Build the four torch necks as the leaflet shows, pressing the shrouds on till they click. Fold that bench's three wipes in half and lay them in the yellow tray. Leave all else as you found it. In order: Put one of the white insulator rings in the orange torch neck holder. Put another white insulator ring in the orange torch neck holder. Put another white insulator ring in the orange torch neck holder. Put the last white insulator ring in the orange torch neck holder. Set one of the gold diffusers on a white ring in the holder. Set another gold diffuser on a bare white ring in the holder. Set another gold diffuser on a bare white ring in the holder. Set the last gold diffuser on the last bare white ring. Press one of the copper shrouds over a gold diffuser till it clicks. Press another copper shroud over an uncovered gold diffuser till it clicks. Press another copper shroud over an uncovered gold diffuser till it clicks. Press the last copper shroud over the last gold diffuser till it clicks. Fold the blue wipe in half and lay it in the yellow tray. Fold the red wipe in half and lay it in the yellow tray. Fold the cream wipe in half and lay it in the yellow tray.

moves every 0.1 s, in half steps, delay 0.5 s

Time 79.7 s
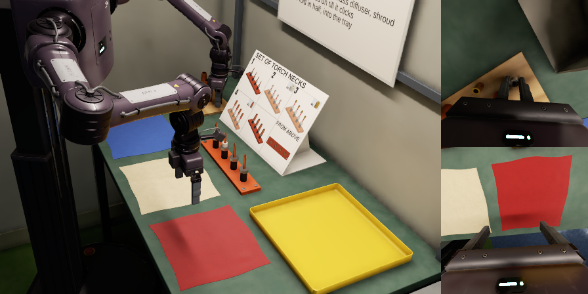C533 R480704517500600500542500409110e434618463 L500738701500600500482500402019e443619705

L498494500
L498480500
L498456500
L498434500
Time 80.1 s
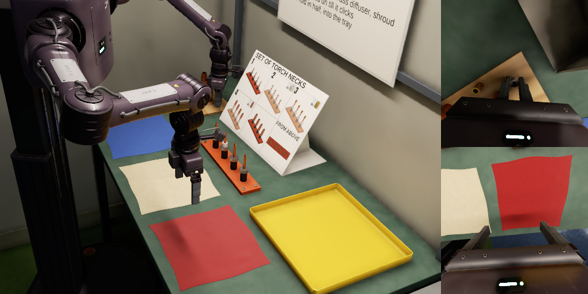C533 R480704517500600500542500409110e434618463 L500738701500600500482500402017e443619705

L498418498
L497414493
L492428476
L486446455
L479462435e497488504
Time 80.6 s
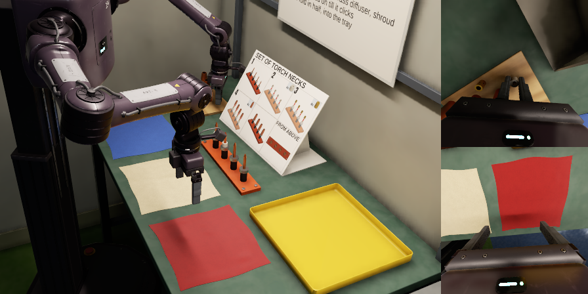C533 R480704517500600500542500409110e434618463 L500733701500600500482500402017e441617707

L474472420e502492500
L473478414e509496497
L473478412e513496496
L473478414
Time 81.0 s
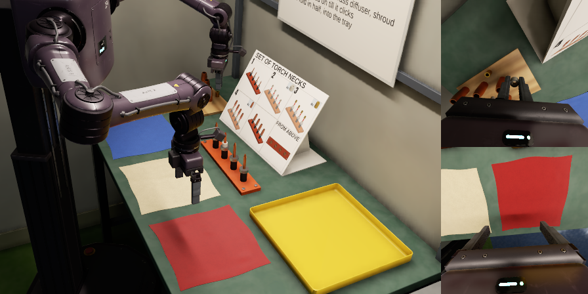C533 R480703517500600500542500409110e434618463 L499716699500600499482500402017e434613710

L473480414
L477482415500498502500
L487484416
L503490415500500500500
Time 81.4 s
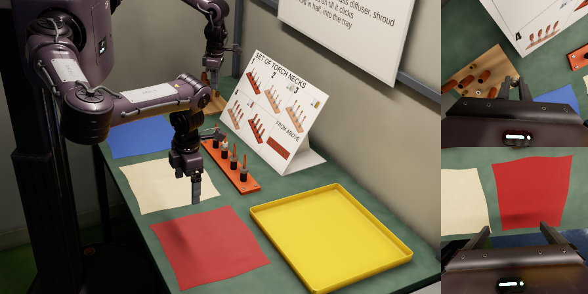C533 R480704517500600500542500409110e434618463 L494710683500600500482500402017e432611711

L520498414e575496457
L527500416e578494449
L532500414
L531502416
